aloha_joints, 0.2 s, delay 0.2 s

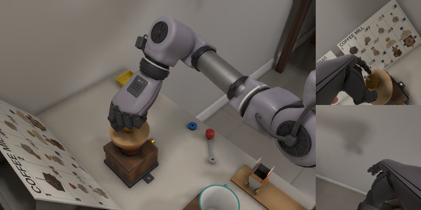R joints -43 117 121 20 -28 99, 487 -386 1169, 0 0 -100, 100 0 0, 96, tips 15 -12 123, 26 105 124, 5 106 125, -16 106 122, -40 102 103. L joints -5 8 95 -28 -97 100, 344 426 936, 1 0 -100, 20 -98 0, 30, tips 15 -16 124, 23 -77 126, 5 -44 74, -11 -40 66, -27 -38 59. Torso joints 725. Base. Camera -80 621 1455, 60 -38 -70, -52 -85 2
[-0.092, 0.140, 1.663, -0.492, -1.691, 1.751, 0.31, 0.015, -0.016, 0.124, 0.023, -0.077, 0.126, 0.005, -0.044, 0.074, -0.011, -0.040, 0.066, -0.027, -0.038, 0.059, -0.743, 2.039, 2.113, 0.353, -0.486, 1.731, 1.00, 0.015, -0.012, 0.123, 0.026, 0.105, 0.124, 0.005, 0.106, 0.125, -0.016, 0.106, 0.122, -0.040, 0.102, 0.103, 0.725, 0.000, 0.000, 0.000]

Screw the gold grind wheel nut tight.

[0.059, 0.146, 1.514, -0.381, -1.964, 2.152, 0.22, 0.015, -0.022, 0.124, 0.023, -0.072, 0.125, 0.005, -0.044, 0.074, -0.012, -0.040, 0.066, -0.027, -0.038, 0.059, -0.742, 2.037, 2.114, 0.357, -0.486, 1.725, 1.00, 0.015, -0.012, 0.123, 0.026, 0.105, 0.124, 0.005, 0.106, 0.125, -0.016, 0.106, 0.122, -0.040, 0.102, 0.103, 0.725, 0.000, 0.000, 0.000]
